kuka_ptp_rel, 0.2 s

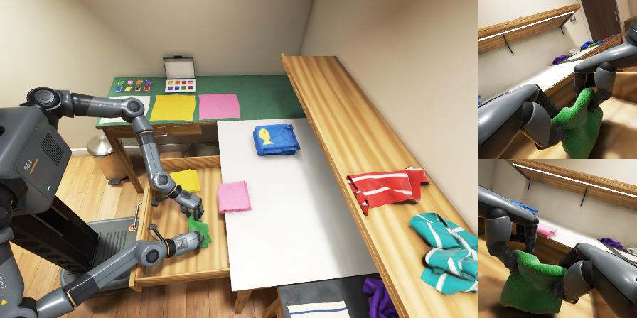R joints 6 51 -37 105 5 -24 68, 586 -198 763, 30 36 -88, 94 2 33, 3, tips 17 32 124, 24 53 125, 6 50 125, -14 43 56. L joints 66 31 -98 88 -4 -37 114, 588 -119 775, 20 -33 -92, -90 32 -31, 7, tips 16 -24 124, 23 -47 124, 6 -47 124, -14 -43 56. Torso joints 602. Base. Camera 656 -577 1721, 14 62 -77, 99 -15 5

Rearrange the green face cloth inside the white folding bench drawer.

R: PTP_REL {A1 -0.72, A2 1.80, A3 -0.19, A4 1.10, A5 1.81, A6 0.00, A7 0.27}
R: GRIP(0.0)
L: PTP_REL {A1 -0.23, A2 -0.81, A3 -0.11, A4 0.19, A5 0.77, A6 -0.75, A7 -0.19}
L: GRIP(0.0)
